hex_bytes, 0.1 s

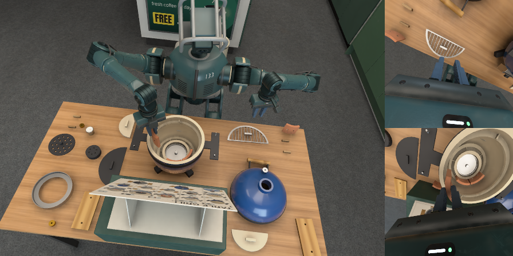R -116 831 532, 4 100 -6, 89 0 45, 12. L 352 878 676, 0 100 -2, -99 0 -16, 24. Base. Camera 1879, 5 83 56, 100 -5 0

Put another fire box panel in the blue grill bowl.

7FF8388F4806803824FEF800800800800800800C71800800800
